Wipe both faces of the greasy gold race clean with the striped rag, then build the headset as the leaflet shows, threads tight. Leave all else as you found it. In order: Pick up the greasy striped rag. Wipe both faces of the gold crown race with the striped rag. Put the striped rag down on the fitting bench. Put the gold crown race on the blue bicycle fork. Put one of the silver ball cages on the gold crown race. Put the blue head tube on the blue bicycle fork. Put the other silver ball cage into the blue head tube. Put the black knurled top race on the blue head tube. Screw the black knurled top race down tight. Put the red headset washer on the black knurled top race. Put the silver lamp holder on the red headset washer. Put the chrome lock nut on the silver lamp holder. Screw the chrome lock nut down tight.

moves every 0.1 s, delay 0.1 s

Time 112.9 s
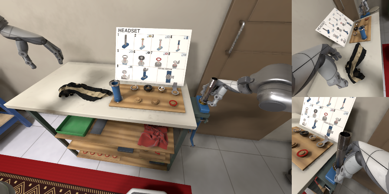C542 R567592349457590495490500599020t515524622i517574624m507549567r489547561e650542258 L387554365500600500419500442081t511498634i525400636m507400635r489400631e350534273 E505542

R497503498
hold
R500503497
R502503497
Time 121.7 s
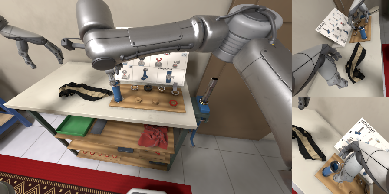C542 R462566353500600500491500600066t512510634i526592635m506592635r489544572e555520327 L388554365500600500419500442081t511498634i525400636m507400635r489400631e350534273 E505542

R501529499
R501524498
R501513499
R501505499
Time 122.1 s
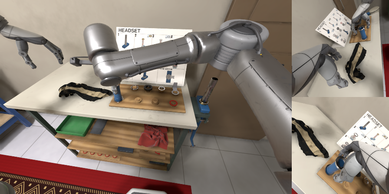C542 R462576352500600500491500600066t512510634i526592635m506592635r489544572e555526329 L388554365500600500419500442081t511498634i525400636m507400635r489400631e350534272 E505542

hold
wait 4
R501499499
hold
hold
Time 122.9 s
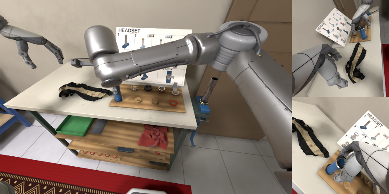C542 R462575352500600500491500600066t512510634i526592635m506592635r489544572e555526329 L388554365500600500419500442081t511498634i525400636m507400635r489400631e350534272 E505542

Rt500501500
Rt501504500i500496500m500496500
Rt501505500i500495500m500495500
Rt501505500i500495500
Rt501504500i500495500m500495500
Rt501504500i500495500m500495500
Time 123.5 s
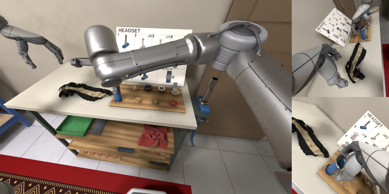C542 R462575352500600500491500600057t513514634i525588635m506587635r489544572e555526329 L388554365500600500419500442081t511498634i525400636m507400635r489400631e350534272 E505542

Rt501504500i500495500m500495500
Rt501504500i500495500m500495500
Rt501504500i500495500m500495500
Ri500495500m500495500
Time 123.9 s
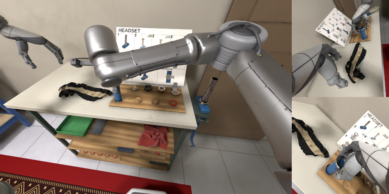C542 R462575352500600500491500600046t513519634i525582635m506581635r489544572e555526329 L388554365500600500419500442081t511498634i525400636m507400635r489400631e350534272 E505542

Rt501503500i500495500m500495500
Rt501503500i500495500m501495500
Rt501504500i500495500m501495500
Ri500495500m500495500
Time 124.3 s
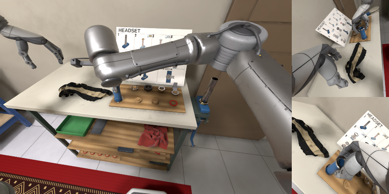C542 R462575352500600500491500600036t514523634i525575635m507575635r489544572e555526329 L388554365500600500419500442081t511498634i525400636m507400635r489400631e350534272 E505542

Rt501503500i500495500m500495500
Rt501503500i500499500m500495500
Rt500500501m500495500
Rt500505499i500497499m500498499r500500499
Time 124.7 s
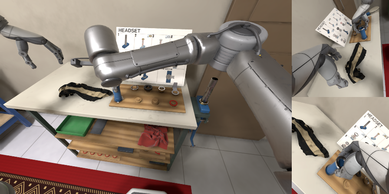C542 R462575352500600500491500600029t514525634i526572636m507570636r489544572e555526329 L388554365500600500419500442081t511498634i525400636m507400635r489400631e350534272 E505542

Rt501512497i499493498m499496497r500500497
R501501499t501512498m500497498
Rt500509498i499495499r500500497
Rt500510498i499494499m500495499r500500497
Rt501513497i499493498m500494498r500500497
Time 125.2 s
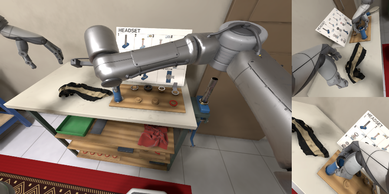C542 R462575352500600500491500600027t515527634i526571635m507569635r489544568e555526329 L388554365500600500419500442081t511498634i525400636m507400635r489400631e350534273 E505542

Rt501513497r500500497
Rt501515497i499491498m499493498r500501497
Rt501515497r500501497
Rt501515496r500501497
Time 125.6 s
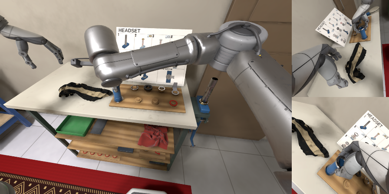C542 R462575353500600500491500600026t515527634i526570635m507569635r489544565e555526329 L388554365500600500419500442081t511498634i525400636m507400635r489400631e350534273 E505542

Rt501516496m500493497r500501497
Rt501516496i498491497
Rt501516496i498490497m500492497r500501499
Rt501517496r500501499
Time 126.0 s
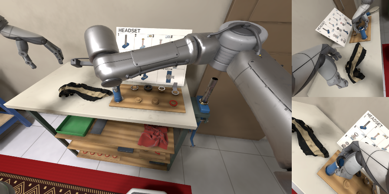C542 R462575353500600500491500600026t515527634i526570635m506568635r489546561e555526329 L388554365500600500419500442081t511498634i525400636m507400635r489400631e350534273 E505542

Rt501517496
Rt501518496
Rt501518495
Rt501518495i499489497
Rt501519495m500491497
Rt501519495
Rt501519495i498489497m500491496
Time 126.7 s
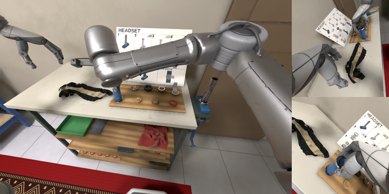C542 R462575353500600500491500600025t515527634i526570635m506568635r489546560e555526329 L388554365500600500419500442081t511498634i525400636m507400635r489400631e350534273 E505542

Rt501519495
Rt501519495
Rt501519495
Rt501519495
Rt501519495
R501501498t501519495
Rt501519495
R501501499t501519495
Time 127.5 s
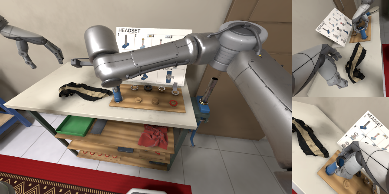C542 R462575352500600500491500600025t515527634i526570636m507568635r489546560e555526329 L388554365500600500419500442081t511498634i525400636m507400635r489400631e350534273 E505542

Rt501519495
R501498499t501519495
R501490499t501519495
R501479499t501519495
R503470498t501519495e502479494
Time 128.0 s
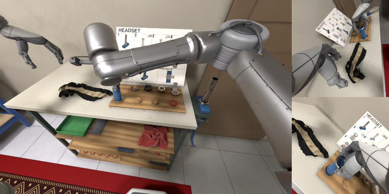C542 R462573352500600500491500600025t515528634i526570636m507568635r489546560e555525329 L388554365500600500419500442081t511498634i525400636m507400635r489400631e350534272 E505542

R509468498t501519495
R527470498t501519495m500491497
R546474498t501519495
R560476497t501519495
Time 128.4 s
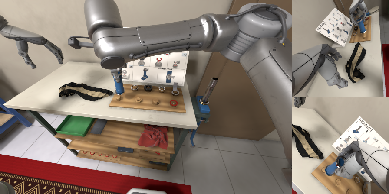C542 R469561352500600500491500600026t515528634i526570636m507569635r489546560e560518327 L388554365500600500419500442081t511498634i525400636m507400635r489400631e351534273 E505542

R564477496t501519495
R565478496500500500500t501519495
R564478496t501519495e559493477
R565478496500500499500t501519495e558492472
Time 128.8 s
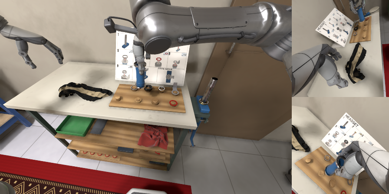C542 R494551351499600501491499600026t515528634i526570636m507569635r489546560e583515321 L388554365500600500419500442081t511498634i525400636m507400635r489400631e350534272 E505542

R565477496t501519495e555494469
R566477497500500499500t501519495e553497466
R565478497t501519495e551499463
R565480497t501519495e548501461
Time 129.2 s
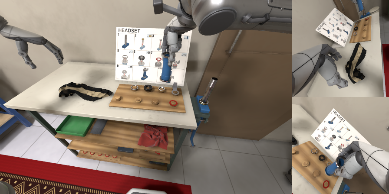C542 R524541351500600501490499600026t515528634i526570636m507569635r489546560e612513305 L387554365500600500419500442081t511498634i525400636m507400635r489400631e350534272 E505542

R564482496t501519495e544503459
R563487496500500499500t501519495e541505458
R561491496t501519495e536507459
R558494497501500500500t501519495e531507460
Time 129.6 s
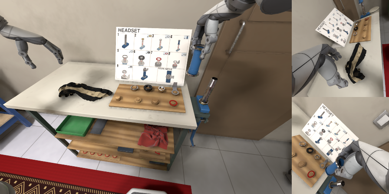C542 R549535350500600502490498599026t515528634i526570636m507569635r489546560e629515288 L387554365500600500419500442081t511498634i525400636m507400635r489400631e350534272 E505542

R552497497t501519495e525507463
R540498497t501519495e517505472
R527499498t501519495e510503482
R513499499500500499500t501519495
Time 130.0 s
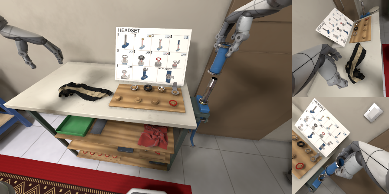C542 R565534349500600502490498599026t515528634i526570636m507569635r489546560e637517277 L387554365500600500419500442081t511498634i525400636m507400635r489400631e350534273 E505542

Rt501519495
Rt501519495
Rt501519495
R500503498t501519495
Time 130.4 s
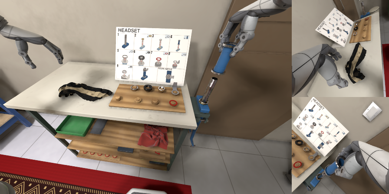C542 R567534350500600502490498599026t515528634i526570636m507569635r489546560e638517275 L387554365500600500419500442081t511498634i525400636m507400635r489400631e350534273 E505542

R500512497t501519495
R500521497t501519495
R501523498500500501500t501519495
R501519498t501519495
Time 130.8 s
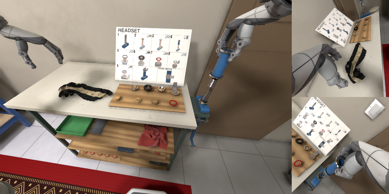C542 R567540349500600502490498599026t515528634i526570636m507569635r489546560e639519274 L387554365500600500419500442081t511498634i525400636m507400635r489400631e350534273 E505542

R501510499t501519495
Rt501519495
R500500499t501519495
Rt501519495i497488496
R500503498t501519495
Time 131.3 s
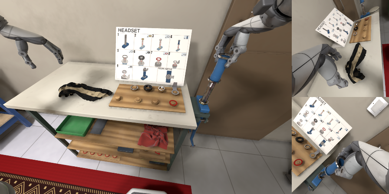C542 R567543349500600502490498599026t515528634i526570636m507569635r489546560e640521273 L387554365500600500419500442081t511498634i525400636m507400635r489400631e350534273 E505542

R500514499t501519495
R501527499t501519495
R501537499t501519495
R501542498t501519495
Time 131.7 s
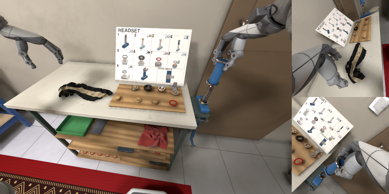C542 R567551349500600502490498599026t515527634i525570636m507568635r489546560e642525272 L387554365500600500419500442081t511498634i525400636m507400635r489400631e350534273 E505542

R500544499t501519495
R500542499t501519495
R500536499t501519495
R500528498500502500500t501519495e502510502
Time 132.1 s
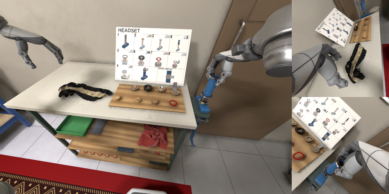C542 R567566349500600502490498599026t515527634i525570636m507568635r489546560e643530272 L387554365500600500419500442081t511498634i525400636m507400635r489400631e350534273 E505542

R501516499500509500500t501519495e498503507
R501507499500517500500t501519495
R501505498500528500500t501520495i499489497
R500502499500536500500t501520495
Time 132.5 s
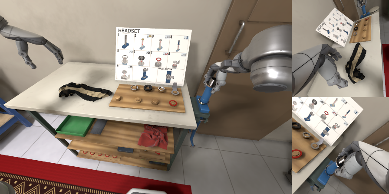C542 R567574349500600502506498600026t515527634i525570635m507568635r489546560e642533277 L387554365500600500419500442081t511498634i525400636m507400635r489400631e350534273 E505542

R500502498500541500500t501519495
R500503498499542499500t501519495e474489540
R500503498499539499500t501519495e472474532
R500502498499532499500t501519495e474468523
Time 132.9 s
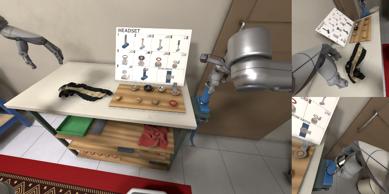C542 R567574349500600502559498581025t515527634i526570636m507568635r489546560e632529291 L387554365500600500419500442081t511498634i525400636m507400635r489400631e350534273 E505542

R501502498500519499500t501519495
Rt501519495
Rt501519495
R501502499499500500500t501519495
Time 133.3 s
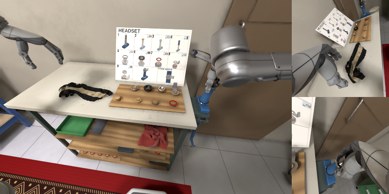C542 R567574348502600502576497565025t515527634i526570636m507568635r489546560e629524294 L387554365500600500419500442081t511498634i525400636m507400635r489400631e350534273 E505542

Rt501519495
Rt501519495
R501500499500500500500t501519495
Rt501519495
Rt501520495
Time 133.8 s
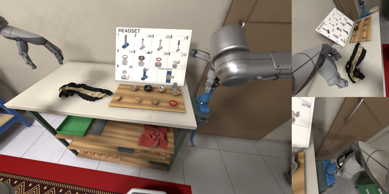C542 R567574348502600502576497565025t515527634i526570636m507568635r489546560e628524294 L387554365500600500419500442081t511498634i525400636m507400635r489400631e350534272 E505542

Rt501519495
Rt501519495
Rt501519495
Rt501519495
Rt501519495
Rt501518495i498490497m499492496
R501501499t500508499i499495499m500496499
R501502499t500499500i500501500m501500500e499495499
R500503498m500501500e499494499
R500503498i500501500m500501500
Rt500500499i500501500m500501500
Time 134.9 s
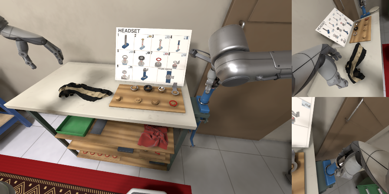C542 R567574348502600502576497565029t514525634i526571636m507570636r489546560e628523294 L387554365500600500419500442081t511498634i525400636m507400635r489400631e350534272 E505542

Rt500498500i500502500m500502500
Rt499495500i500507500m500507500r500499502
Rt499491500i499510499m500512499r500499505
Rt498490500i499511500m500513500r500499506
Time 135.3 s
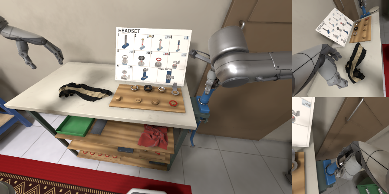C542 R567575348502600502576497565040t514521634i526578636m507577635r489545562e628523294 L387554365500600500419500442081t511498634i525400636m507400635r489400631e350534272 E505542

Rt498489500i499511500m500512500r500499506
Rt498490500i500510500m500510500r500499505
Rt499494500r500499505
Rt500499500
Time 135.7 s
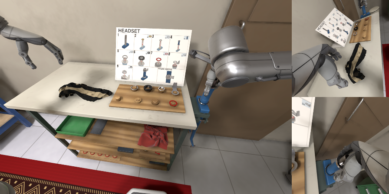C542 R567575348502600502576497565064t512510634i526589635m507589635r489544569e628523294 L387554365500600500419500442081t511498634i525400636m507400635r489400631e350534272 E505542

hold
R501500499
Rt500501500e498494499
hold
R500500499e498491498
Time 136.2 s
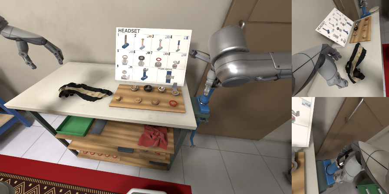C542 R567575348502600502576497565065t512510634i526591635m507591635r489544571e628521293 L387554365500600500419500442081t511498634i525400636m507400635r489400631e350534272 E505542

Re498490497
R501500499
R501500499
R501499499
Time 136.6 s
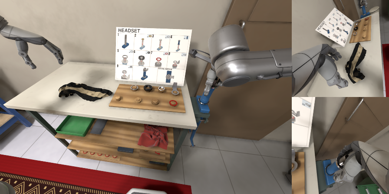C542 R567574348502600502576497565065t512510634i526591635m507591635r489544571e627518292 L387554365500600500419500442081t511498634i525400636m507400635r489400631e350534273 E505542

R501498499
R501497499e498494499
R501491499
R500483499
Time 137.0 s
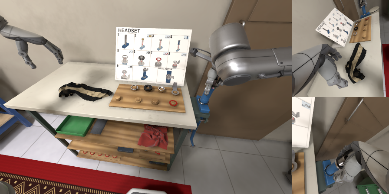C542 R567573348502600502576497565065t512510634i526591635m507591635r489544571e627516292 L387554365500600500419500442081t511498634i525400636m507400635r489400631e350534272 E505542

R500472499e496481493
R500463499e494472488
R501458499e493471487
R501458498e492472487
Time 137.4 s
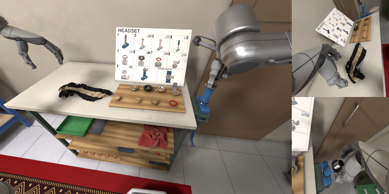C542 R567560348502600502576498565065t512510634i526591635m507591635r489544571e625507287 L387554365500600500419500442081t511498634i525400636m507400635r489400631e350534272 E505542

R501465499e493476489
R501475499e494484493
R501487499
R501495499
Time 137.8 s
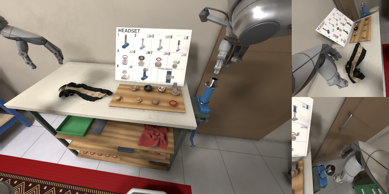C542 R567547348502600502576498565065t512510634i526591635m507591635r489544571e623500284 L387554365500600500419500442081t511498634i525400636m507400635r489400631e350534273 E505542

hold
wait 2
Rt500499500i499502500m499498500
Rt499494501i497508501m498483493
Rt498487501i494515501m498465476
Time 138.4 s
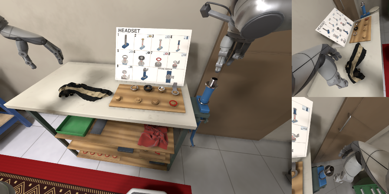C542 R567547348502600502576497565065t512510634i525592635m507590635r489544571e623500284 L387554365500600500419500442081t511498634i525400636m507400635r489400631e350534272 E505542

Rt497483499i493514500m500462457
Rt498486498i494512498m502474455
hold
hold
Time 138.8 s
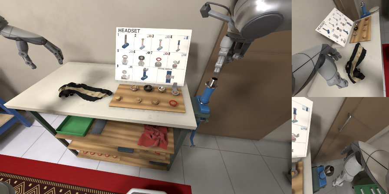C542 R567547348502600502576497565069t509494634i518609636m506549594r489544571e623500284 L387554365500600500419500442081t511498634i525400636m507400635r489400631e350534272 E505542

Rm500500496
Rt500502501i499499500
R494502501500495500500t501507501i499496501
R484503504499488500500t502511501i500493501
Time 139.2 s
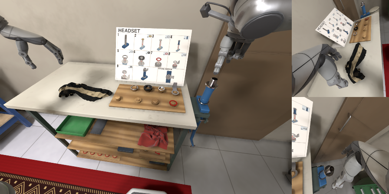C542 R567547348502600502576497565071t509491633i516609635m507547581r489544571e623500284 L387554365500600500419500442081t511498634i525400636m507400635r489400631e350534272 E505542

R470504508499480500500t502512500i500492500
R458505512500473501500t502510500i500494499
R449509514500469501500t502509497
R444513516500470501500t502509494i500496499e481506527
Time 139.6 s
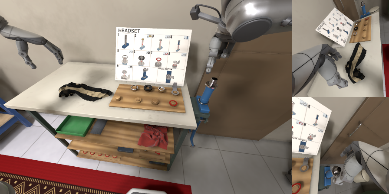C542 R556548352502600501557498582053t511504634i516598637m507547581r489544571e620501289 L387554365500600500419500442081t511498634i525400636m507400635r489400631e350534273 E505542

R442518517500474501500t503510490i500493496e475507532
R442522516500480501500t501505495i500491493e470509535
R443525515500485502500t501504495i500490490e466512536
R443528515500488502500i500496495e462514536
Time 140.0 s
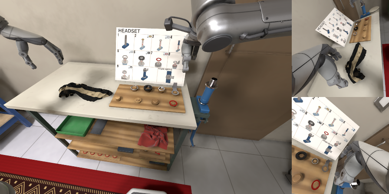C542 R529556359502600500521500598036t514516626i516589630m507547581r489544571e606505305 L387555365500600500419500442081t511498634i525400636m507400635r489400631e350534272 E505542

R443529516500489501500t500501499i500499499e459516535
R444529516500490501500t500504501i500497501m500500499r500500499e458518533
R445528516501490501500t500499501i500498498r500499500e457519529
R444528515501490502500t499501501i500497499e456519526
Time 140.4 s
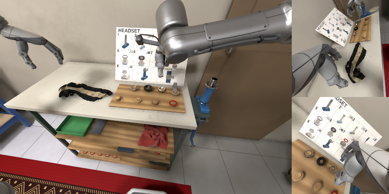C542 R506567366501600499506501600031t514518625i516584627m507547580r489544571e589511318 L387554365500600500419500442081t511498634i525400636m507400635r489400631e350534272 E505542

R448527514501491501500t500497501i500503500r500500501
R454524513501492501500t500501500i500499500
R464519510501493501500t500507499i501494498m500500498r500501498
R474514507501495501500t501513498i502487497m500500496r500500497
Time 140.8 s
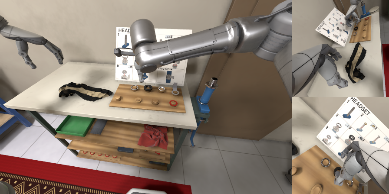C542 R488576371501600499495501600033t514517625i516584627m507547580r489543571e576517324 L388554365500600500419500442081t511498634i525400636m507400635r489400631e350534272 E505542

R486508503t500498499i500503500m500500501r500499500
Rt499494499i499506500r500500502
R500500499500500501500r500500502
Rm500500501
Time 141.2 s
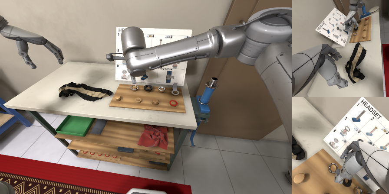C542 R480580373501600500490500600028t515520624i517582625m507547579r489543571e570520326 L388554365500600500419500442081t511498634i525400636m507400635r489400631e350534272 E505542

Ri500501500
hold
R501506499
R501514499
R501522500
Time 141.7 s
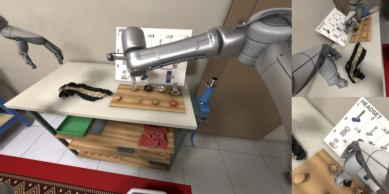C542 R480581373500600500490500600032t514517624i516584625m507547580r489543571e570522327 L388554365500600500419500442081t511498634i525400636m507400635r489400631e350534272 E505542

R501526500e499513504
R501525499e498513504
R500519498e499510503
R501512498e499507502
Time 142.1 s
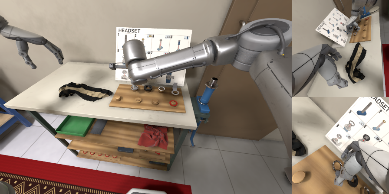C542 R480591373500600499490501600032t514517624i516584625m507547580r489543571e570527328 L388554365500600500419500442081t511498634i525400636m507400635r489400631e350534272 E505542

R501505499e500501500
Re500501500
hold
Rt500501499i500499499
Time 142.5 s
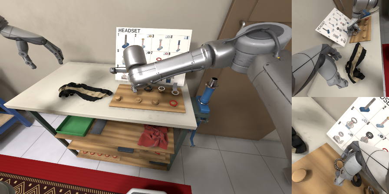C542 R480592373500600500490500600032t514517624i516584625m507547580r489543571e570527328 L388554365500600500419500442081t511498634i525400636m507400635r489400631e350534272 E505542

Rt501504499i500496499
Rt501505499i500495499
hold
Ri500496500
